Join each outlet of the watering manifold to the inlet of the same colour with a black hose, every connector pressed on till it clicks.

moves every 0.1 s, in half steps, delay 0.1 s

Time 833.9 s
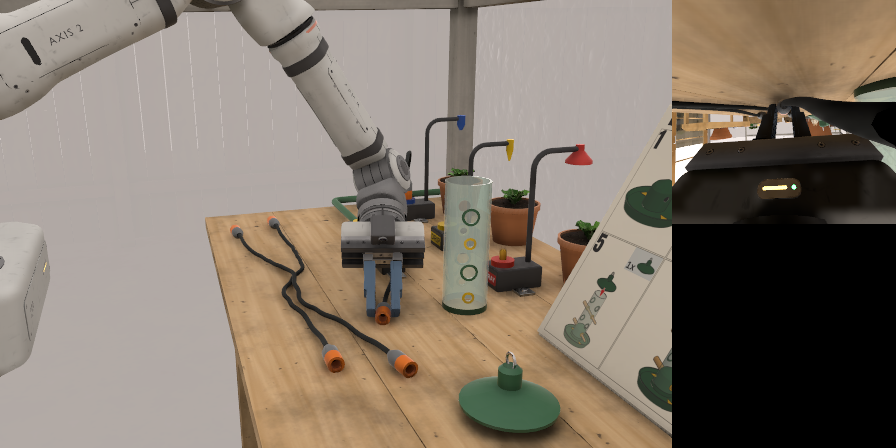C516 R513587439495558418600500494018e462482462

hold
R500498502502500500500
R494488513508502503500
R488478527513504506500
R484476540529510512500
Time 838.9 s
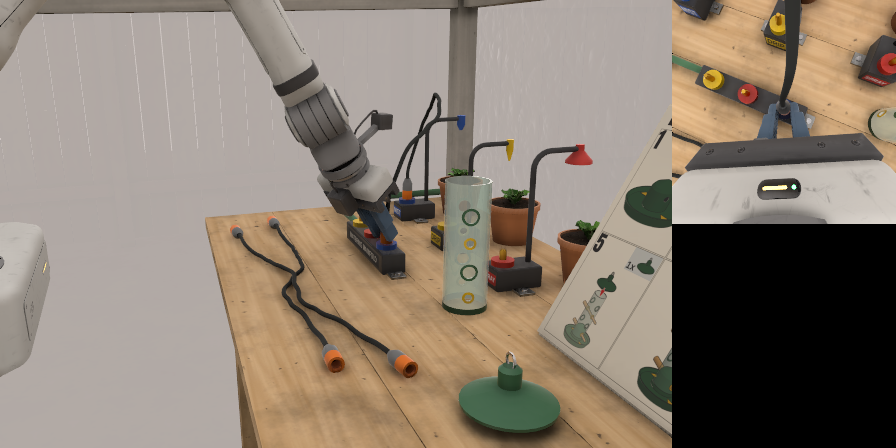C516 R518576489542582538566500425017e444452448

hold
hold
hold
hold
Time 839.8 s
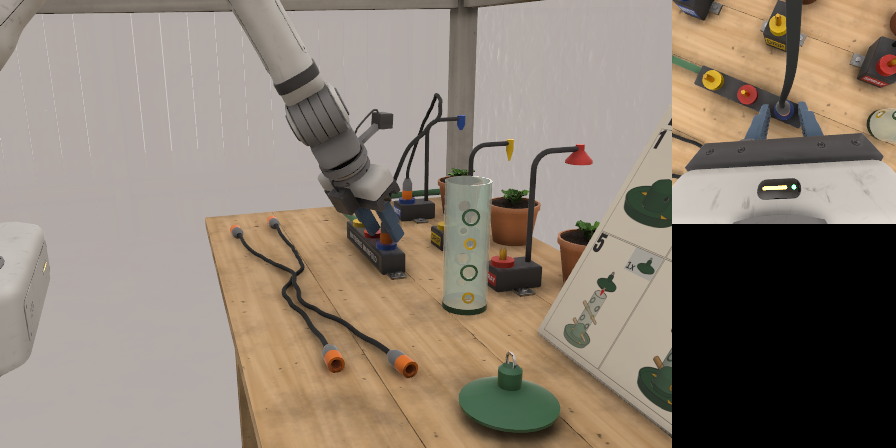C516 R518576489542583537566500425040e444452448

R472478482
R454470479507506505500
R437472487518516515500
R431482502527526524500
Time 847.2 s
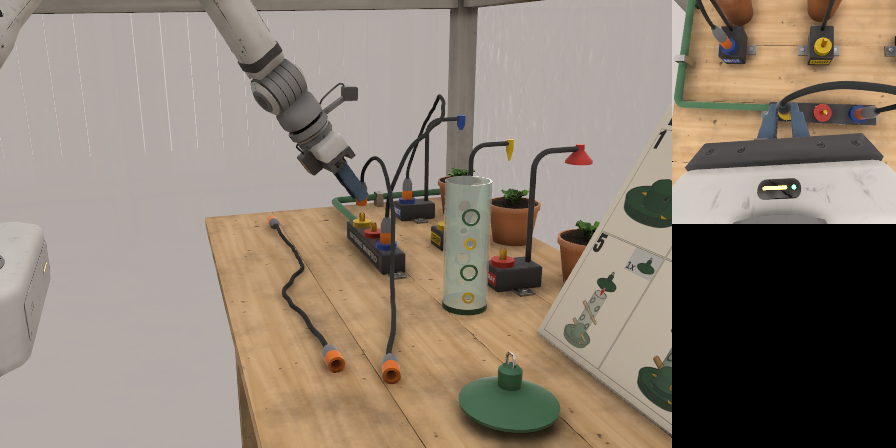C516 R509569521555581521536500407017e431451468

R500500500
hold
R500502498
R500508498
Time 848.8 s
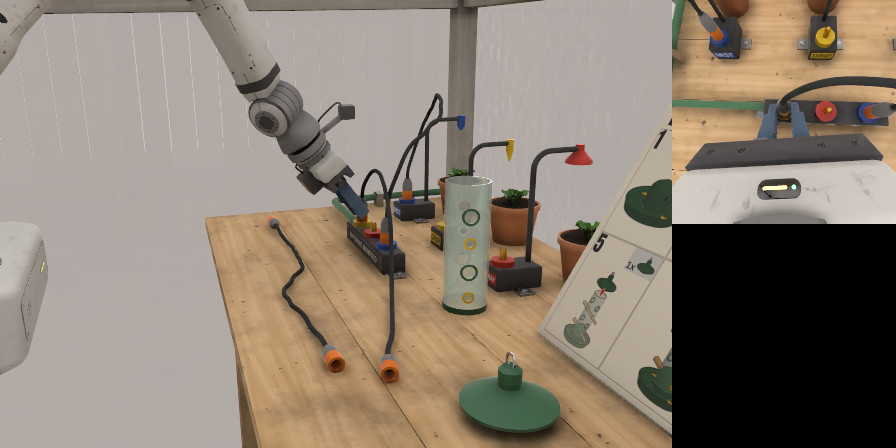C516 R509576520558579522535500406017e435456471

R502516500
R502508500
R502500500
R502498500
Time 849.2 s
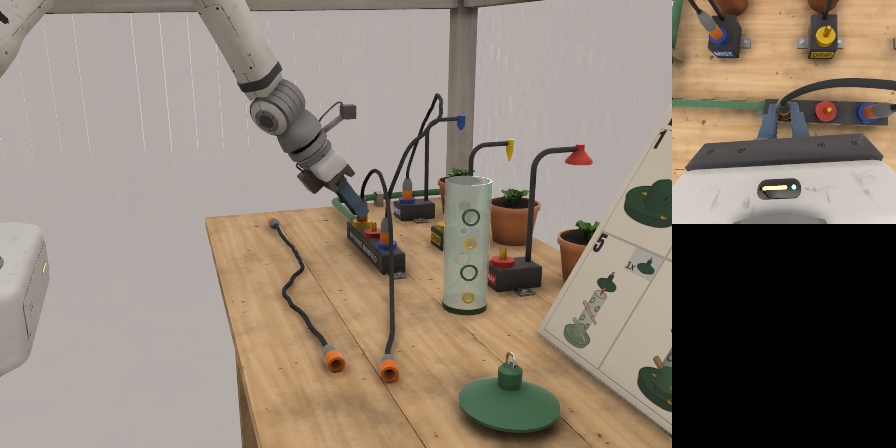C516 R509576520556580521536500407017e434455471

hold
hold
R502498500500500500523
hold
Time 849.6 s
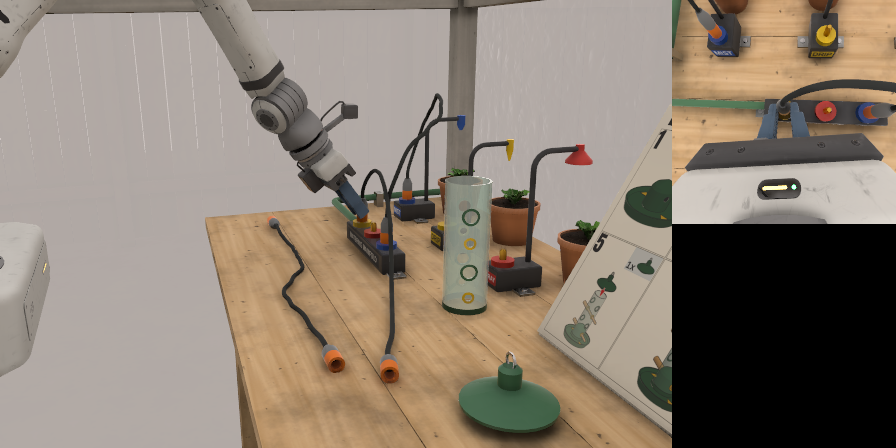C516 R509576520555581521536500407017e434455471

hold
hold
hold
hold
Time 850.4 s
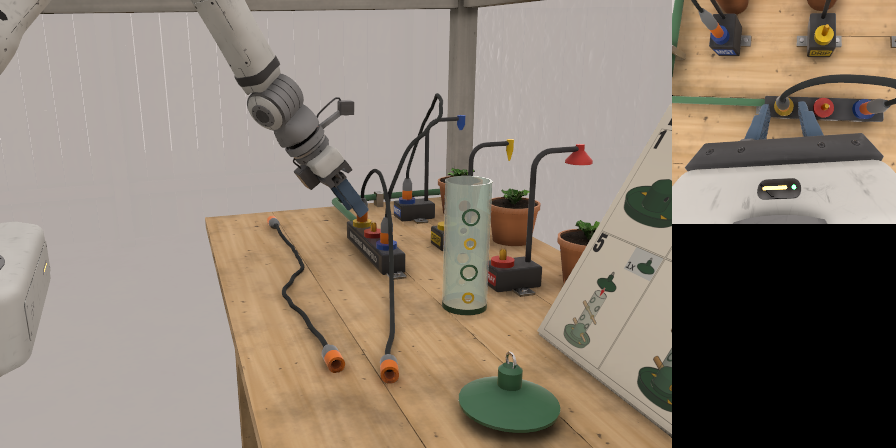C516 R507573519555581521536500407040e433453470

R477482408467484489500
R489494393455480490500
R499500391449478491500
R505502396447478492500
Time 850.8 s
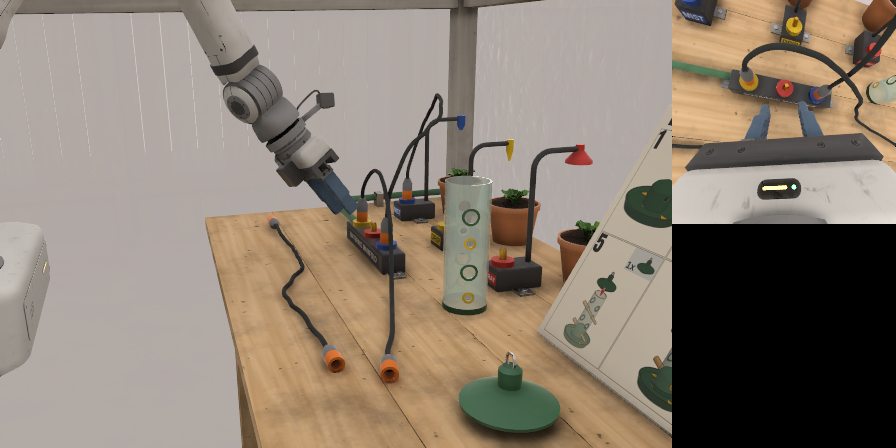C516 R503570499559580507546473415040e428446463

R508504398444480498500
R510504400443480504500
R510504402444480508500
R509504406446480512500
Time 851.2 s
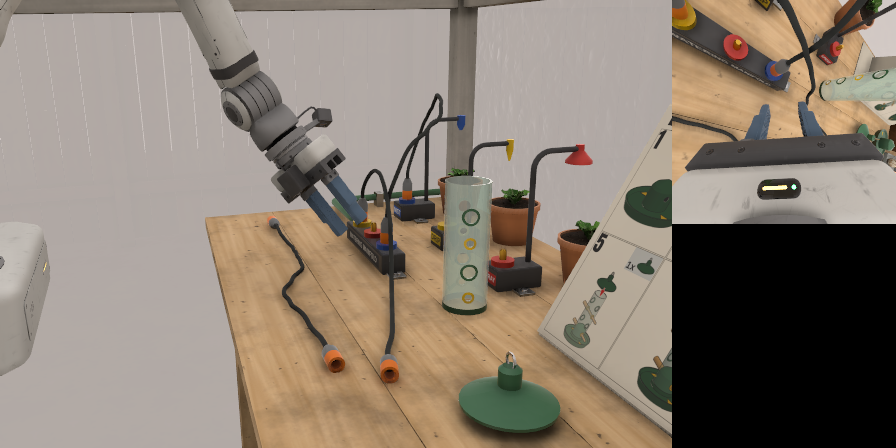C516 R505571475560578481559441445040e430446458

R509504408447482517500
R509504408449482521500
R509504408450482523500
R507504408452482527500
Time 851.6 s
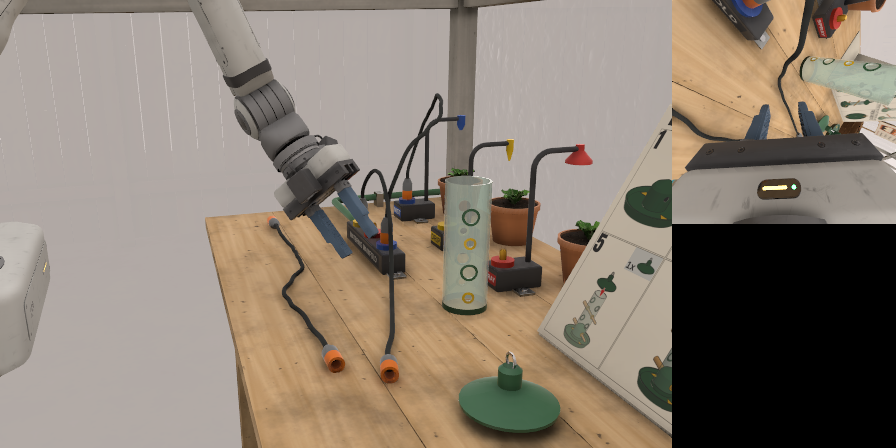C516 R507571457554575462572435475040e434447456

R507504408453484532500
R509502408456484536500
R509504406460486541500
R508504402462486543500
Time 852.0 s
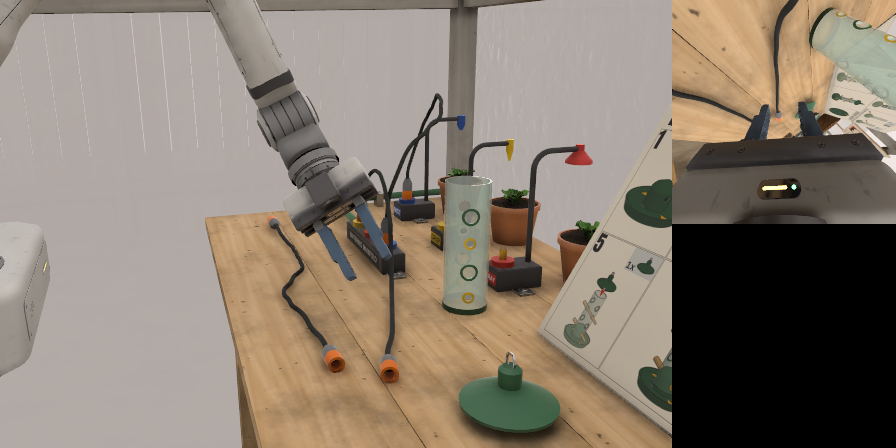C516 R509572437542571444588452505040e441450452

R508506400466486544500
R510508398469486546500
R510512402474488543500
R507518422481492532500
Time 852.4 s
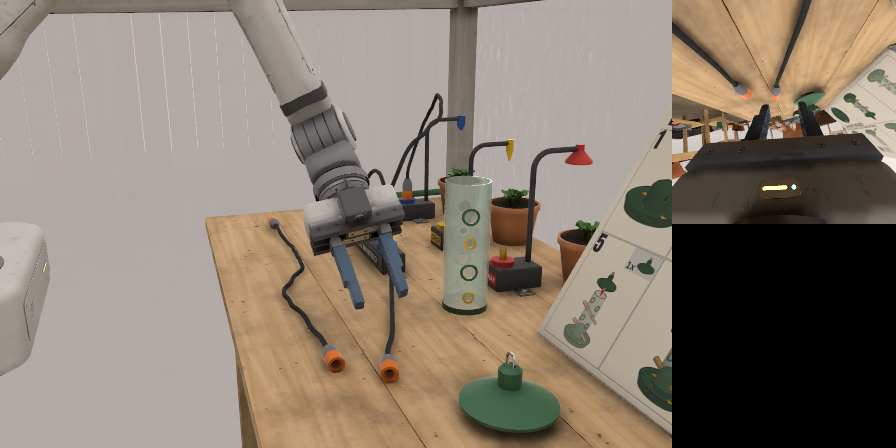C516 R512574413523566429597491523040e451457442

R503522448489496519500
R503514476
R501504492
R500500500500500500500
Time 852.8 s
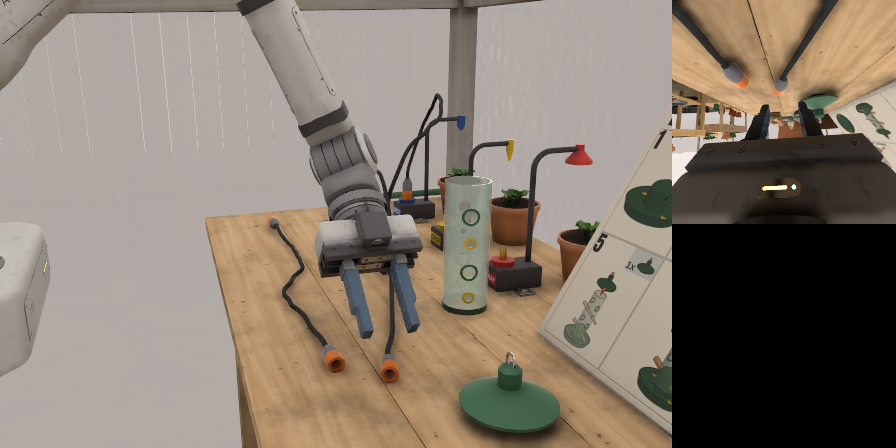C516 R512577406519564426597500525040e455460440

hold
hold
R499512494
R497524490
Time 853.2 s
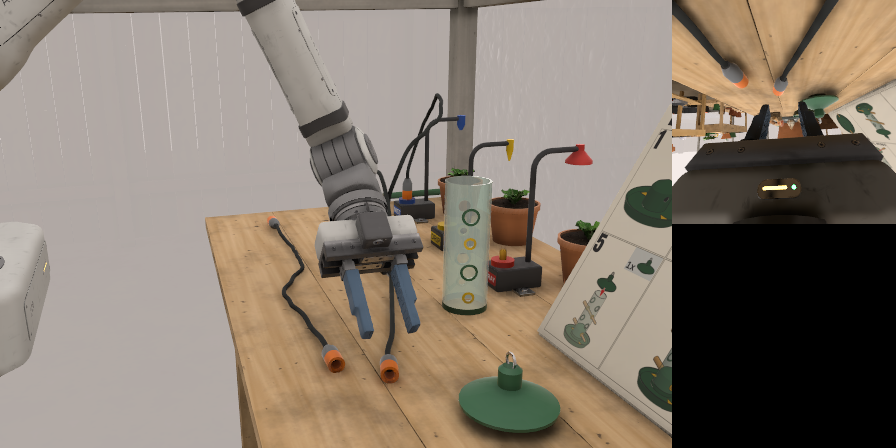C516 R512578406519564426597500525040e455460440

R498534488
R499536492
R501530494
R501522496
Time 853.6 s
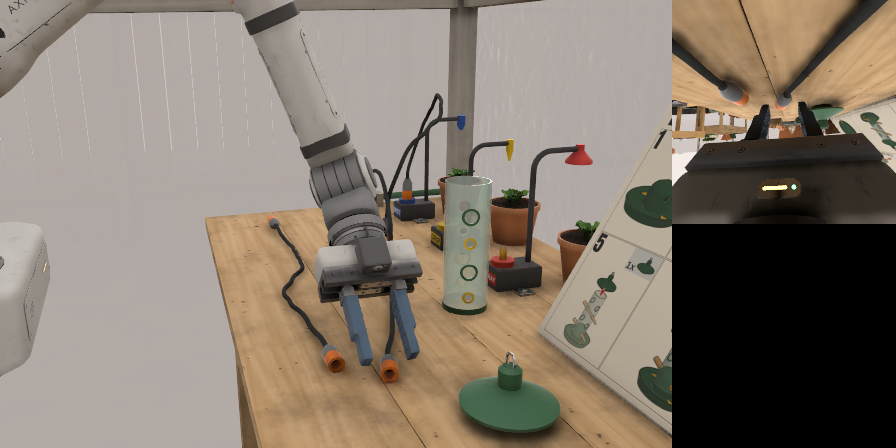C516 R512585403519564426597500525040e459465439

R500512498
hold
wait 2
R500498500500500500460
hold
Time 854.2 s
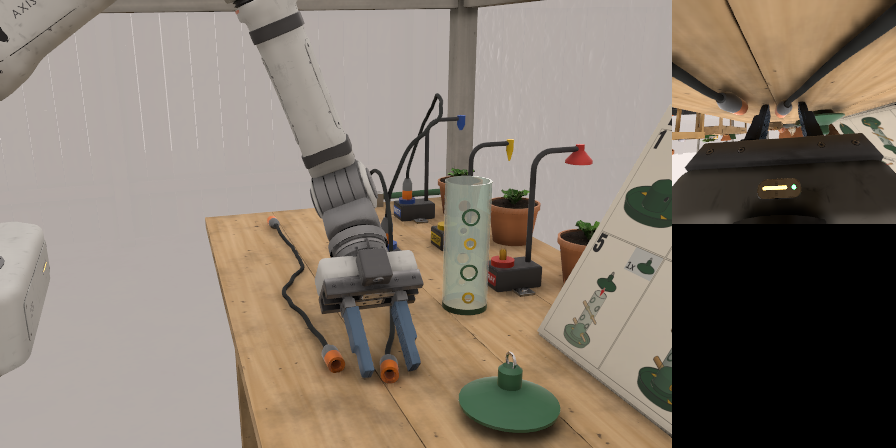C516 R512587403519564426597500525040e461467439

hold
hold
hold
hold
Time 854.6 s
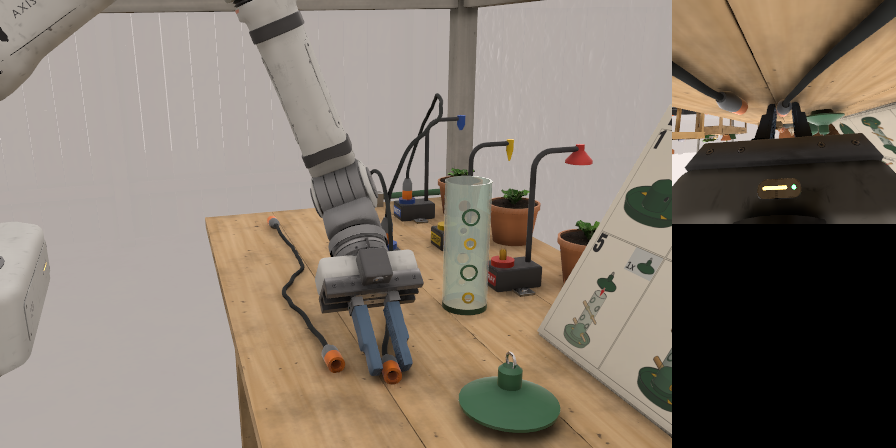C516 R512587403519564426597500525018e461467439

hold
hold
R501492510503500496500
R502476527503502492500
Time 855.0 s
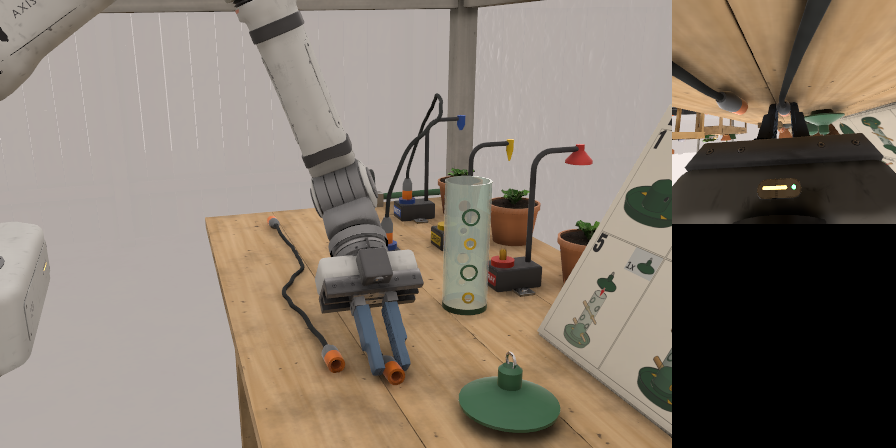C516 R512587403519564426597500525017e461467439

R501462553509508481500
R494456582519516468500
R490456598526520459500
R488460599529522456500
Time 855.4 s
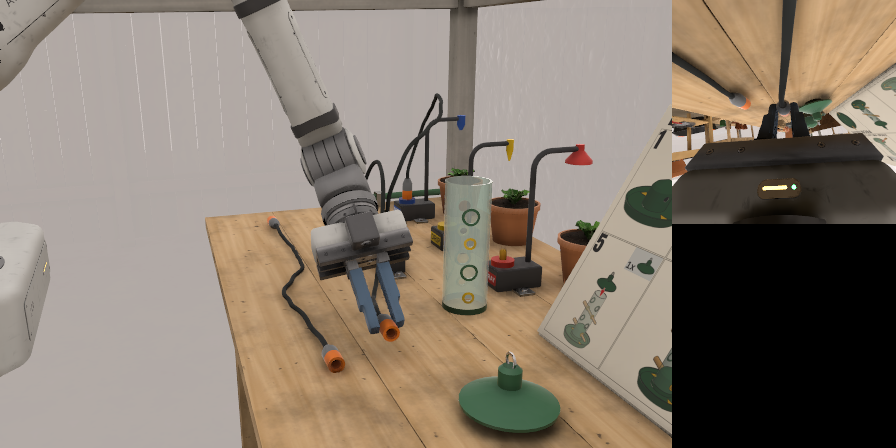C516 R512579417525568431597480516017e454460444

R488464597531522456500
R490464596532522458500
R491464592536524461500
R491466590538524463500
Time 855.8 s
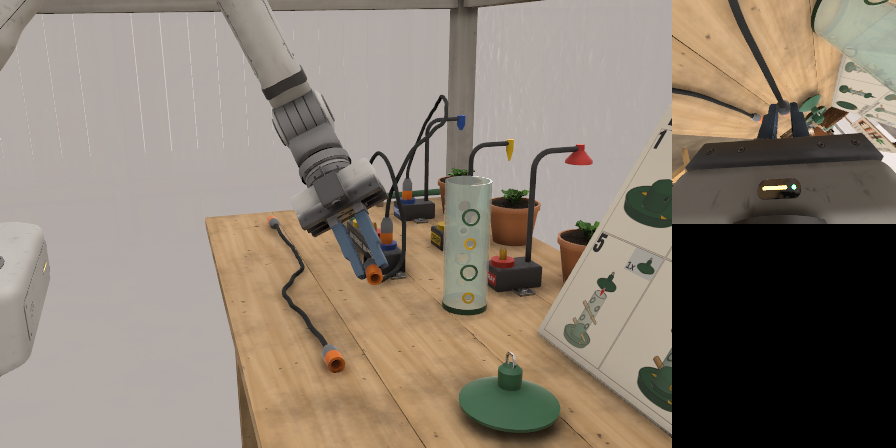C516 R509571438538572442586449492017e443452451

R493468590540524463500
R495468590541526465500
R498466589541526467500
R499466589543524470500
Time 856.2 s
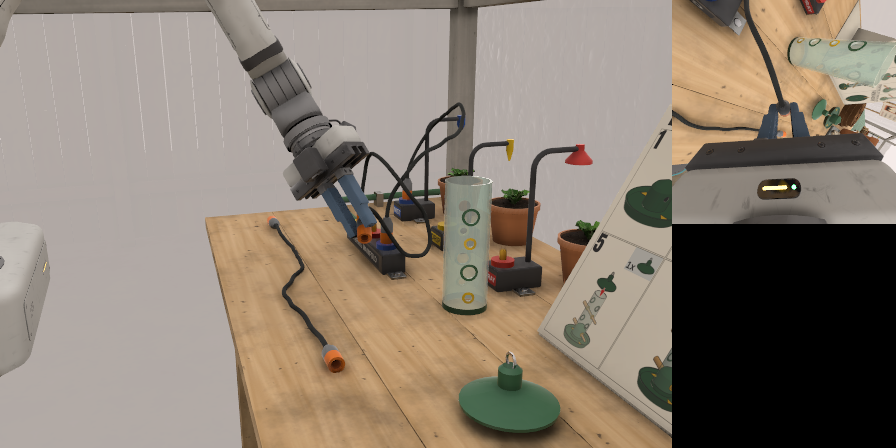C516 R507564458548576457565436459017e433446454

R503468589546524472500
R505468590548526475500
R509468592548526478500
R513468595547524480500
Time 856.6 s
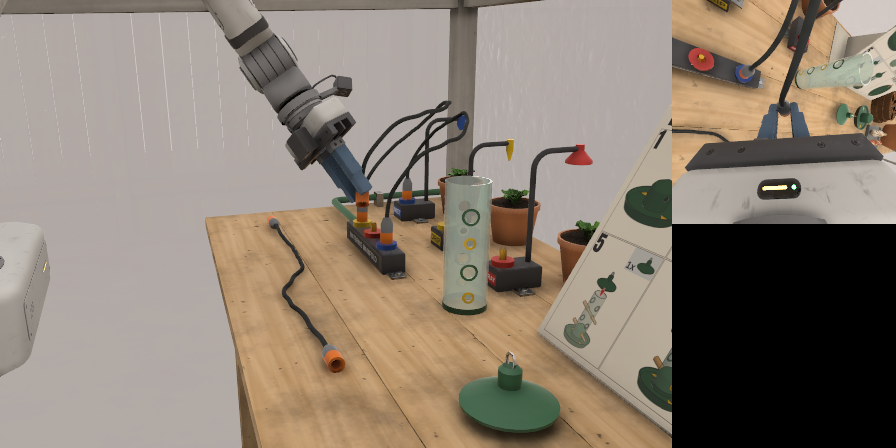C516 R508557477557578473542445428017e426442456

R521468596549524483500
R528470599553524485500
R543482597552524487500
R562498592552524491500
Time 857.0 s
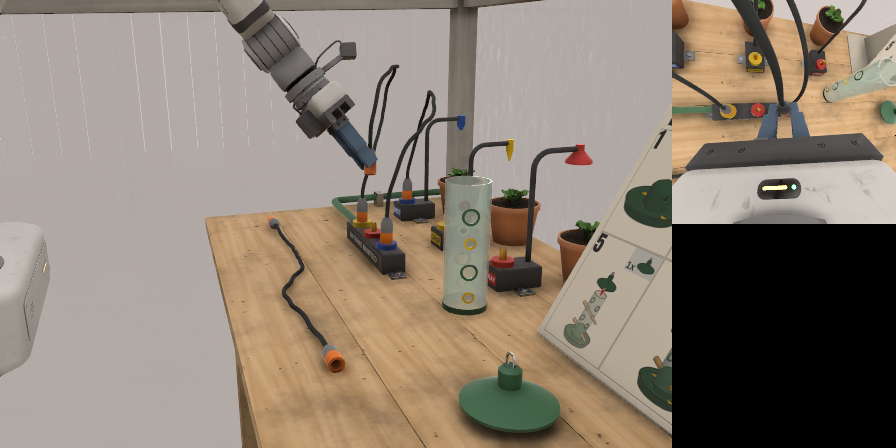C516 R513550499563577491521473406017e423442459

R575524571543518494500
R581558540529510496500
R585574516514504498500
R586572504
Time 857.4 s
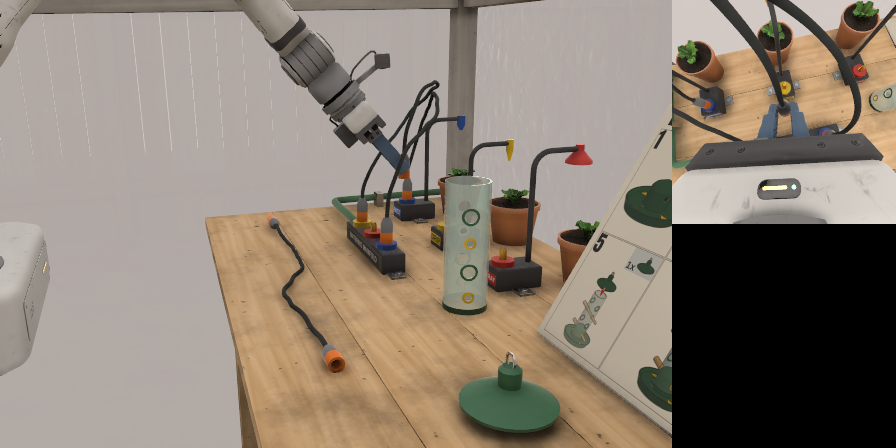C516 R529558512565576505509499400017e433451465

R579556501
R564538501500500498500
R543520498
hold
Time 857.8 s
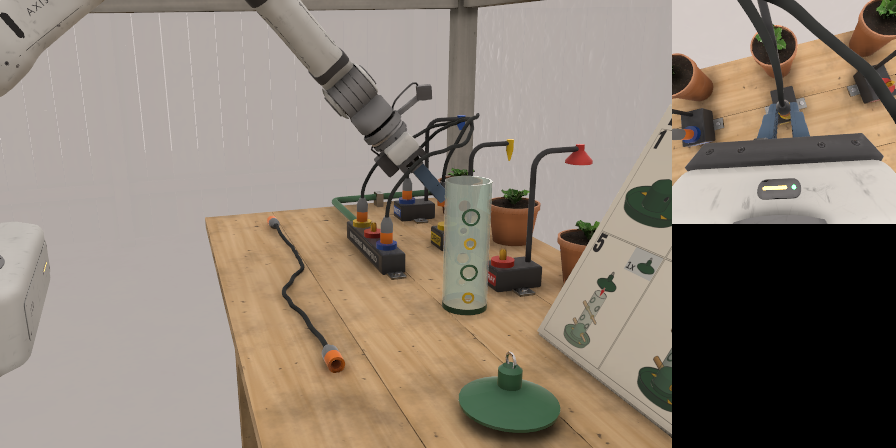C516 R544568513565576505508500400017e446464469

R502500498
hold
hold
hold
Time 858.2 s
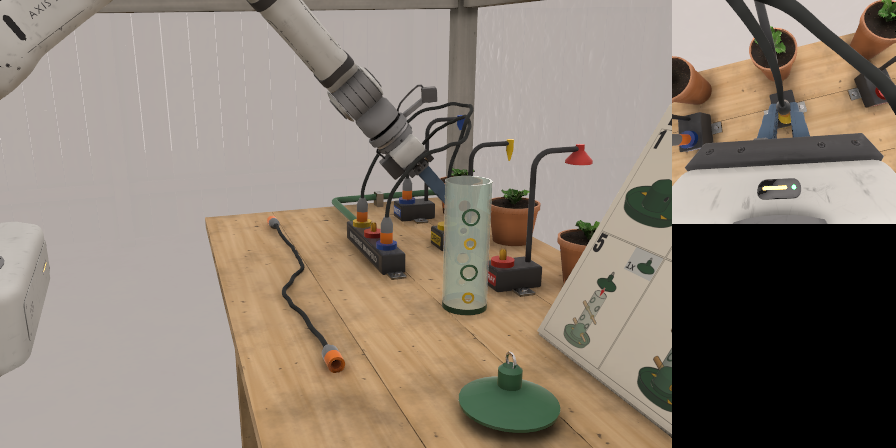C516 R545569513565575506508500400017e447466469

R500506498
R500514498
R500518498
R498520498
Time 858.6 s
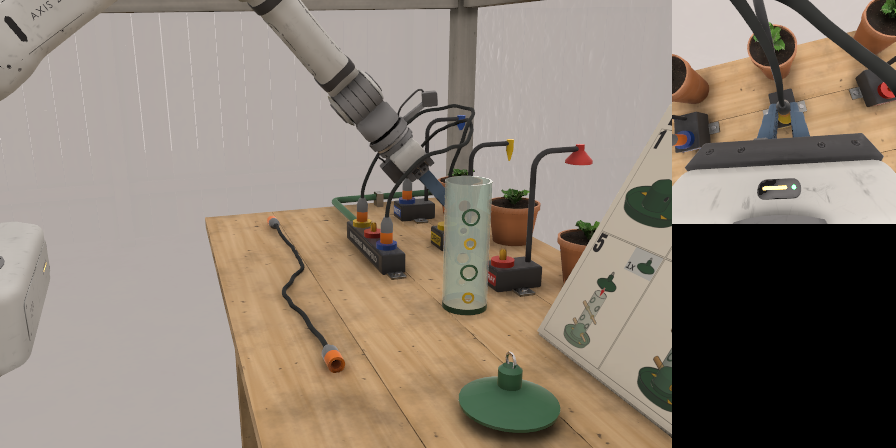C516 R545571513565575505508500400017e448467470

R498522498
R500526500
R502530500
R502536500
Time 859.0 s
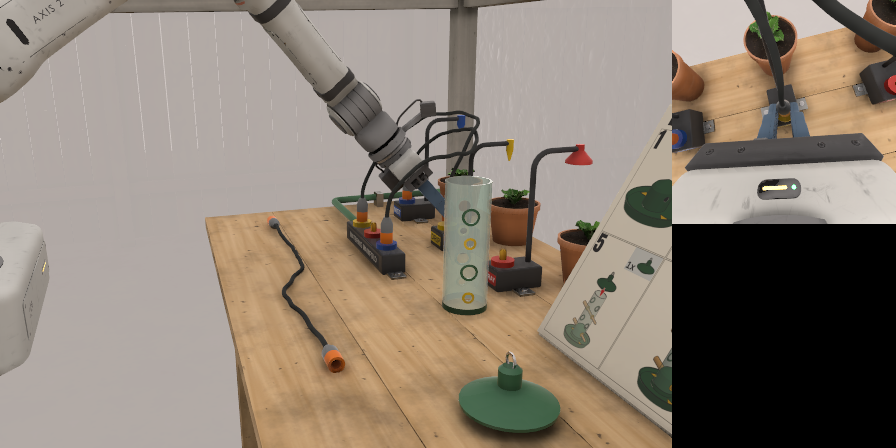C516 R545574513566575506508500400017e449469470

R502544500
R502550500
R502546500
hold
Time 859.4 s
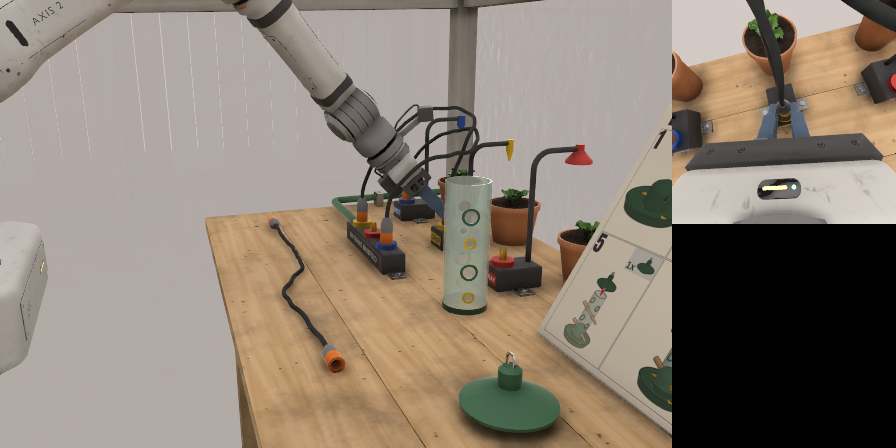C516 R545576513568573506508501400017e450471471

R502534500
R502520500
R502508500
R502498500
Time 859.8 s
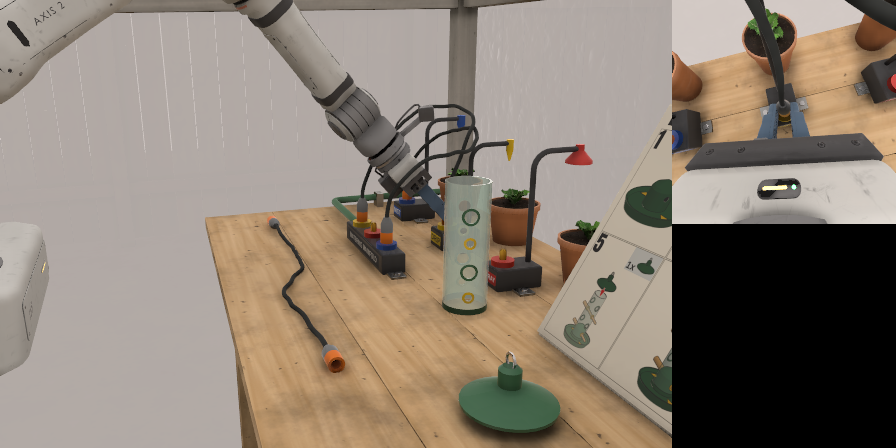C516 R545576512567574506508501400017e450470471

hold
R502496500
hold
hold
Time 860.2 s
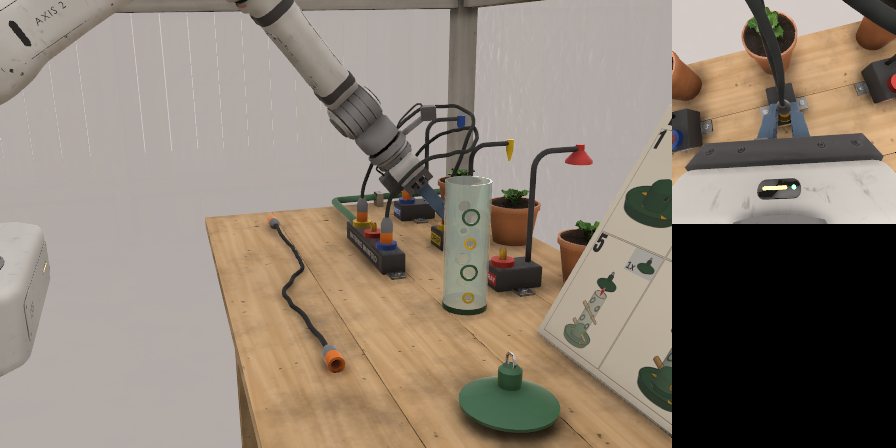C516 R545576513565575505508500400017e450470471

R500500500
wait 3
R500500500500500500523
hold
hold
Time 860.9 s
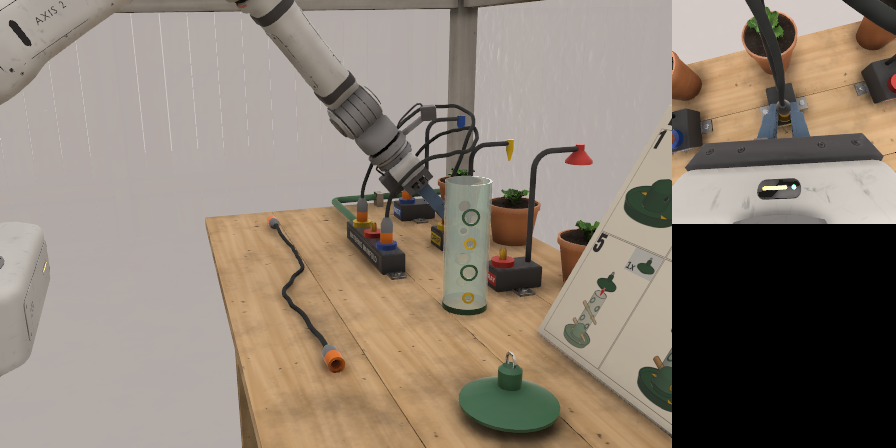C516 R545576513565575505508500400024e450470471

hold
hold
hold
R492494499
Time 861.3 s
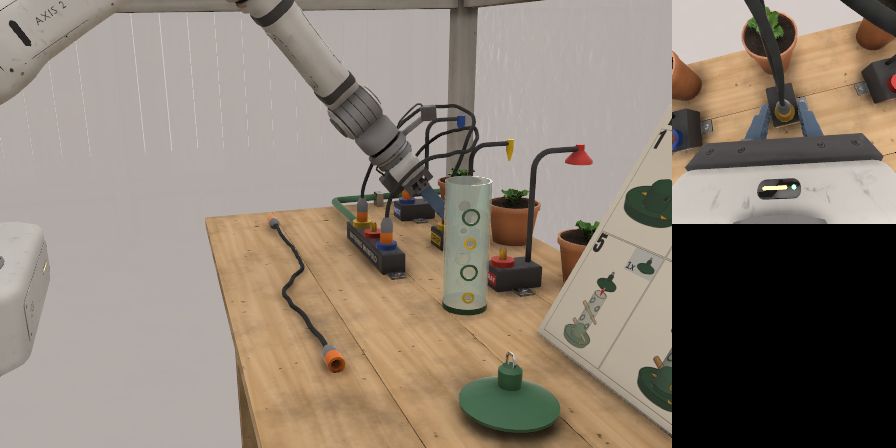C516 R545576513565575505508500400040e450470471

R476478499
R454458497
R434440495
R426428496
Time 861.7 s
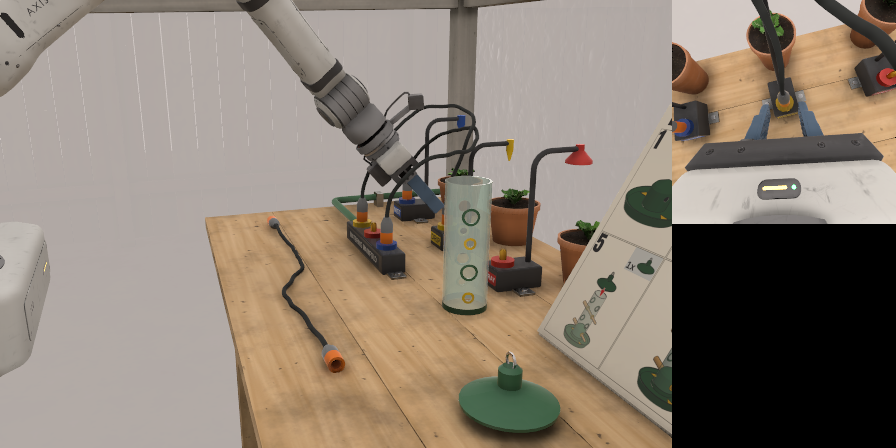C516 R538570512566575506508500400040e446464470

R424418495
R424414495
R424412493
R424414495499502504500
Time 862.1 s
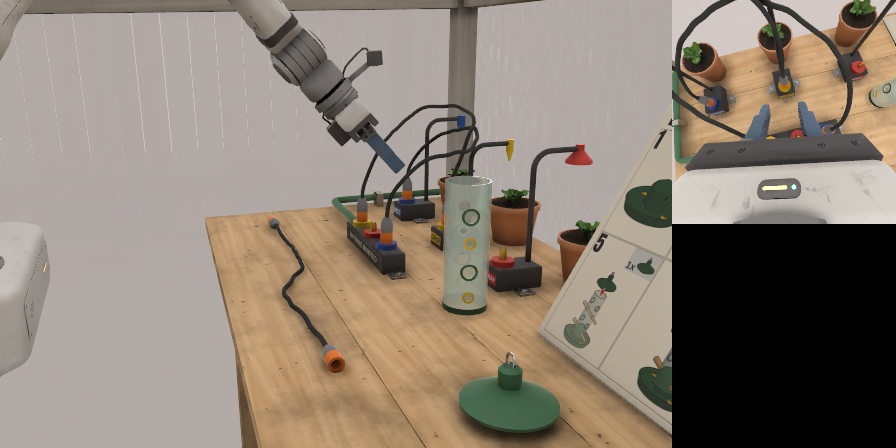C516 R520549511566575506508500400040e427445462

R426420496501508510500
R427436502501518518500
R428468512504528531500
R428498524506534541500
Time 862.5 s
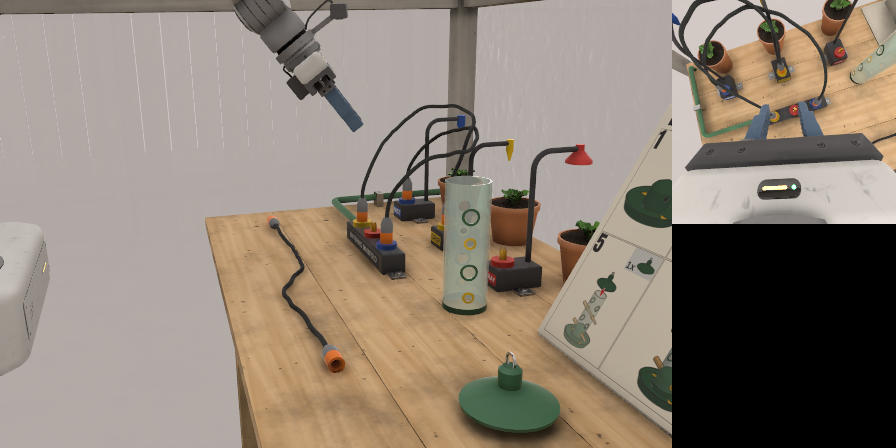C516 R503536510556583499496502400040e415438457

R431518533508536546500
R435528533510534546500
R439534534512532546500
R443536532513532548500
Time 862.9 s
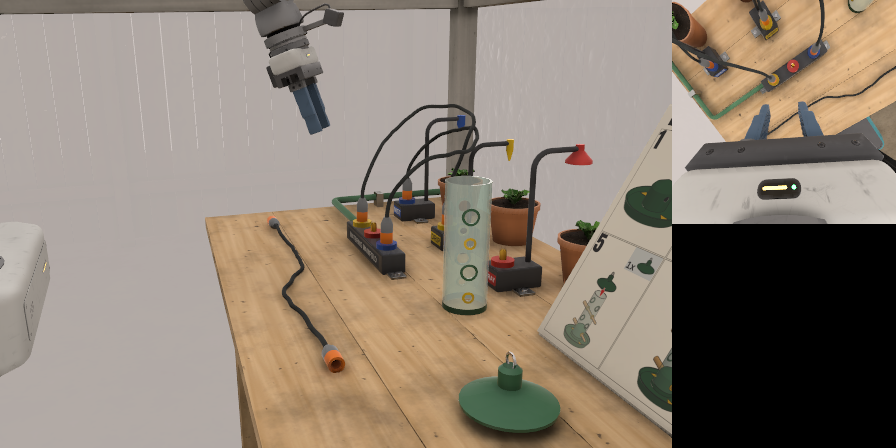C516 R491540516529596495473503404040e416440461

R447538533518532547500
R451538535520532545500
R453538536522530546500
R458540537526530544500
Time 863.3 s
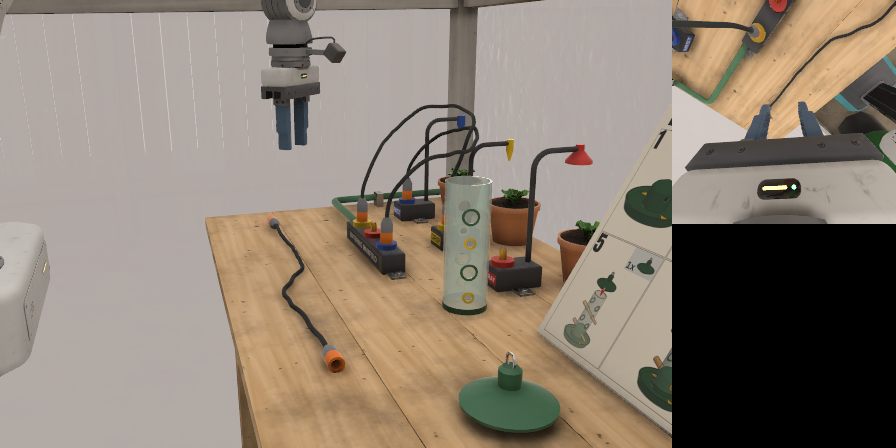C516 R479548523495600504450501413040e423444465

R462542537528530542500
R464542537531532539500
R468546538533532537500
R476548539534532533500
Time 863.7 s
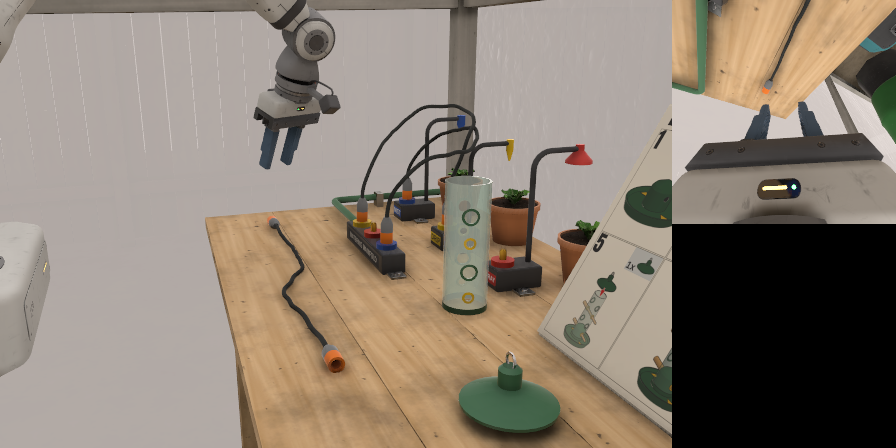C516 R471557531469591529432500427040e430450466

R482550540536534529500
R488552539537536527500
R497556538537536523500
R505556535532532517500
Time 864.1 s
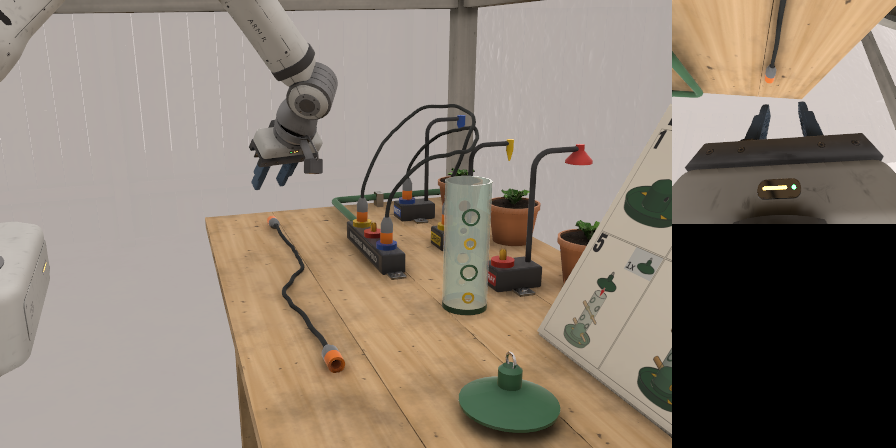C516 R467569541462568562414499449040e441459469

R508552531523524509500
R507540523514514504500
R503520510
hold
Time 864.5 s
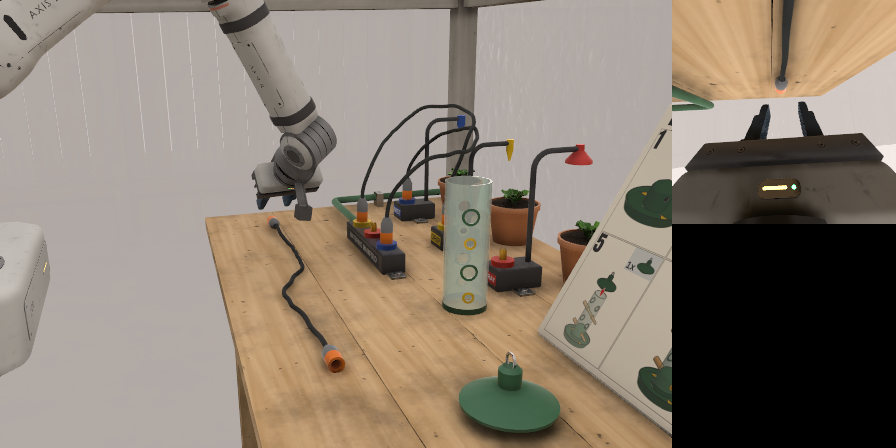C516 R469577546467559574409500459040e446466472

hold
R500500500
R500502500500500500496
R499510506
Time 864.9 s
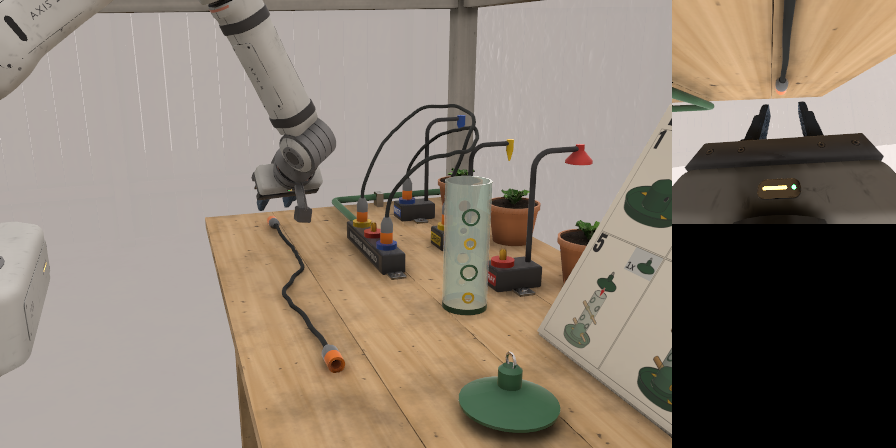C516 R468578546467559574409500459040e446466472

R497520510
R496530512
R495534509
R497530506
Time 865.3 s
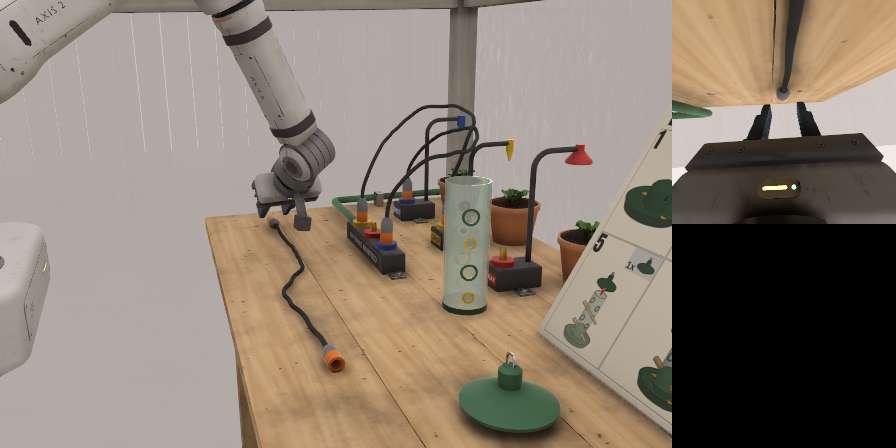C516 R468583548467559574409500459036e447470474

R497524504
R500512502
hold
R500500500
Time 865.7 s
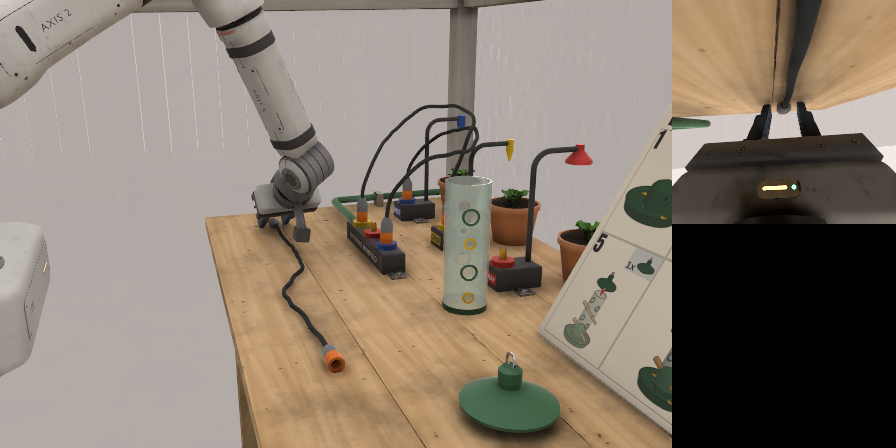C516 R468587549467559574409500459036e449473476

hold
R498500500500500500464
hold
hold
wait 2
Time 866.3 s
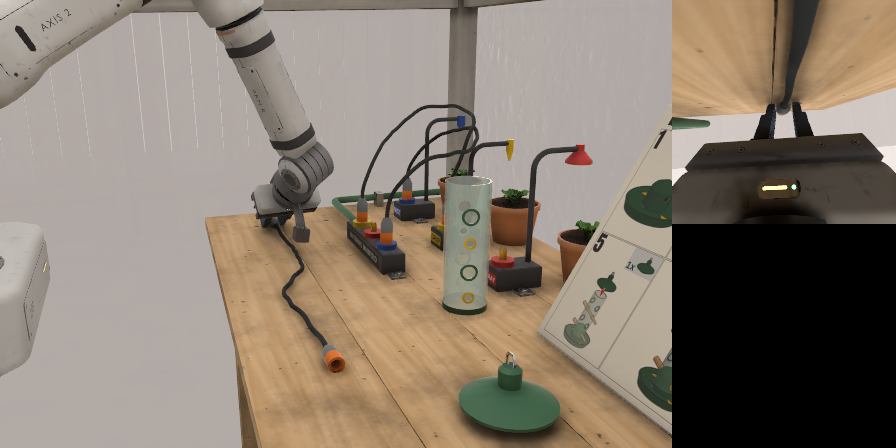C516 R467587549467559574409500459018e449473476

hold
R502498500
R507484497496498499500
R511466492490492499500
R517458480479480495500
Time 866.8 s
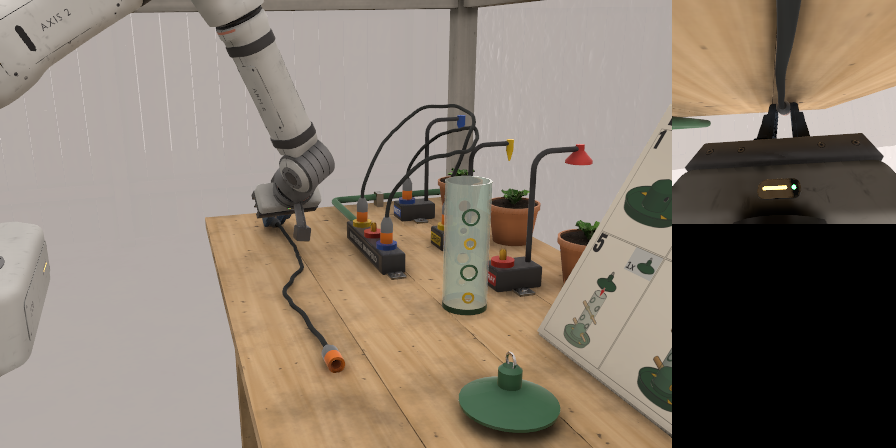C516 R468585548466560572409500458017e448471475

R523462465467470491500
R527472451458466484500
R529482441456466480500
R529486439457466474500
